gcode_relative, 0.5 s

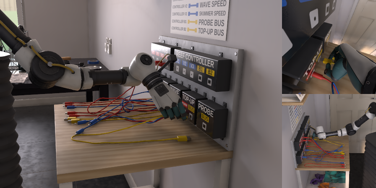R 478 -632 51, 42 -23 -88, -48 -88 1, 5, tips 18 33 107, 18 59 109, 7 46 62, -10 43 55, -22 42 50. Base. Camera -252 -1156 373, 69 68 -26, 70 -71 1

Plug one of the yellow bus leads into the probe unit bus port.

G91 G1 X5.2 Y-2.9 Z2.0 A0.0 B0.0 C0.0 S0.0
M100 (thumb) 0.7 4.0 -2.1
M100 (index) 1.4 -3.8 -2.8
